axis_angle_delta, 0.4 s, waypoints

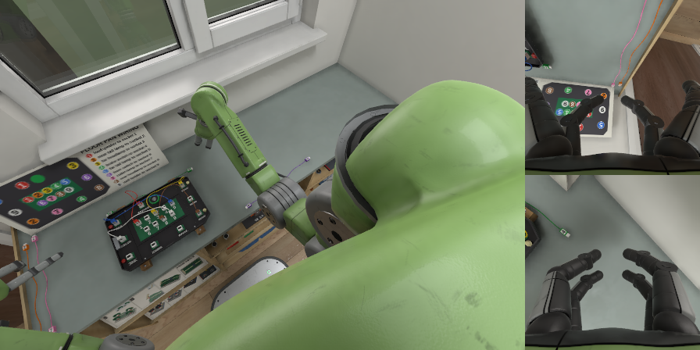R 604 -177 131, 42 3 -90, 61 -74 26, 30, tips 18 -23 146, 18 23 146, -18 23 147, -18 -23 147. L 474 436 147, 49 8 -87, -17 99 0, 126, tips 18 98 131, 18 -104 128, -18 -21 146, -18 22 146. Base. Camera 86 -39 730, 39 -29 -87, -60 -80 0

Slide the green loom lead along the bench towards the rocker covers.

right position: 0.5 6.4 -2.3; rotation: 0.46 0.04 -0.89 25.2; gripper: 3.0; thumb: 0.0 0.0 0.0; index: 0.0 0.0 0.0; middle: 0.0 0.1 0.0; ring: 0.0 0.0 0.0
left position: 0.0 0.0 0.0; thumb: 0.0 0.0 0.0; middle: 0.0 0.0 0.0; ring: 0.0 0.0 0.0
base: 0.0 0.0 0.0
